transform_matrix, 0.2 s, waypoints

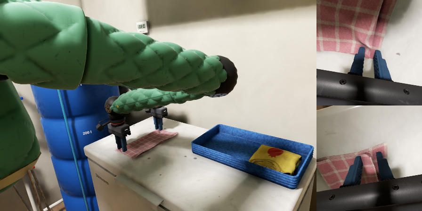R 558 155 16, 0 0 -100, 1 100 0, 29. L 817 162 17, 0 0 -100, -1 100 0, 19. Base. Camera 54 -635 504, 66 68 -31, 69 -72 -10
right matrix: -1.000 0.006 0.002 0.558 0.006 1.000 -0.001 0.155 -0.002 -0.001 -1.000 0.016; gripper: 0.029
left matrix: -1.000 -0.005 -0.002 0.817 -0.005 1.000 0.001 0.162 0.002 0.001 -1.000 0.017; gripper: 0.019
base: 0.000 0.000 0.000

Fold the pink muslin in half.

right matrix: -1.000 0.007 0.002 0.558 0.007 1.000 -0.001 0.155 -0.002 -0.001 -1.000 0.016; gripper: 0.026
left gripper: 0.016
